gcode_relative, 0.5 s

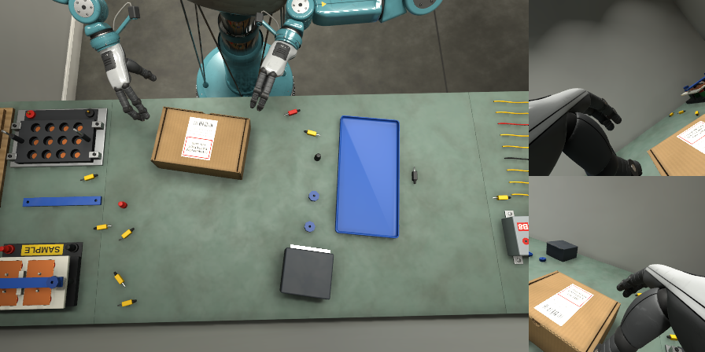R 465 -80 167, 8 49 -87, 96 21 20, 96, tips 15 -12 123, 21 106 124, 4 106 126. L 406 188 186, 67 -19 -72, -74 -8 -67, 60, tips 15 -9 124, 21 -84 125, 4 -85 125. Base. Camera 791 307 1007, -24 -6 -97, -26 96 0

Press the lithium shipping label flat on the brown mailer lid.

T1 G91 G1 X-3.6 Y-20.3 Z9.9 A0.0 B0.0 C0.0 S95.8
